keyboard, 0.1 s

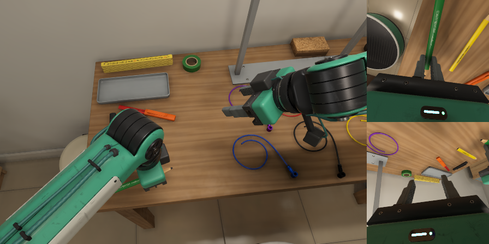R 108 438 299, -50 76 41, -64 0 -77, 59. L -86 562 175, 0 100 0, -36 0 93, 13. Camera 617, -2 87 49, 100 2 0

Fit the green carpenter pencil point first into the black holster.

L> d6 r7 w13 q8 x13
